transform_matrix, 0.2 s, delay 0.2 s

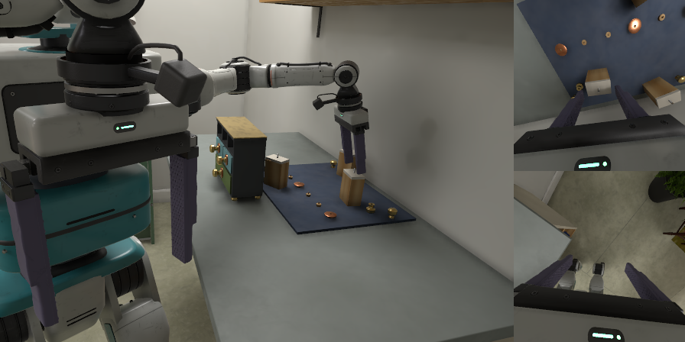R 430 -96 260, 0 0 -100, 0 -100 0, 128. L 215 729 127, 14 19 -97, -81 58 -1, 76. Base. Camera 735 -245 497, -63 69 -36, 72 69 6
right matrix: 1.000 -0.001 0.001 0.430 -0.001 -1.000 0.002 -0.096 0.001 -0.002 -1.000 0.260; gripper: 0.128
left matrix: -0.564 -0.813 0.143 0.215 -0.791 0.582 0.191 0.729 -0.238 -0.006 -0.971 0.127; gripper: 0.076
base: 0.000 0.000 0.000

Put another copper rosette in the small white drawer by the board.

left matrix: -0.564 -0.813 0.142 0.214 -0.791 0.582 0.190 0.729 -0.237 -0.005 -0.971 0.137
